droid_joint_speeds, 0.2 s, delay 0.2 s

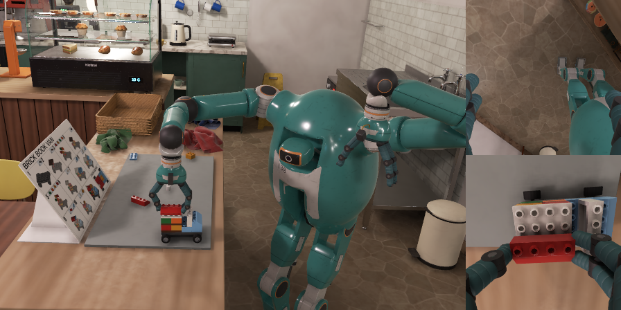R joints 88 45 -68 74 88 -94 -90, 551 -162 123, -1 -3 -100, -74 67 -1, 57, tips 0 -38 145, 12 37 146, -12 37 146. L joints 104 101 -58 124 -54 107 -36, 285 320 340, 0 0 -100, 0 -100 0, 126, tips 0 75 145, 12 -74 147, -12 -74 147. Torso joints 481. Base. Camera 1292 769 807, -68 -62 -39, -69 72 5

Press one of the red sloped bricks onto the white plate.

[-0.01, 0.00, 0.00, 0.04, 0.00, 0.00, 0.03, 0.66, 0.000, 0.000, 0.000, 0.000, 0.000, 0.000, 0.000, 0.000, 0.000, 0.00, 0.00, 0.00, 0.00, 0.00, 0.00, 0.00, 0.00, 0.000, 0.000, 0.000, 0.000, 0.000, 0.000, 0.000, 0.000, 0.000, 0.000, 0.000, 0.000, 0.00]
